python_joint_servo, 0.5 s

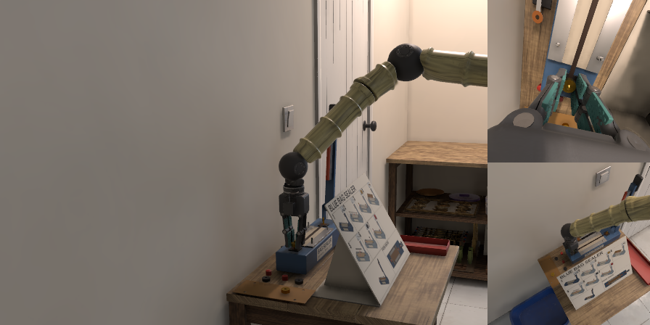R joints 107 48 29 73 -59 -51 -41, 805 -587 97, -1 0 -100, -73 68 0, 20. Torso joints 758. Base. Camera 1432 1053 691, -27 -94 -19, -96 28 -3
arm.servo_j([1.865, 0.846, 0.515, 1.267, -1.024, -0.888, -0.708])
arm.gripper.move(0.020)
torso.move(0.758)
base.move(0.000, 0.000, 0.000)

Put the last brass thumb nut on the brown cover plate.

arm.servo_j([1.908, 0.816, 0.494, 1.264, -0.987, -0.913, -0.540])
arm.gripper.move(0.016)
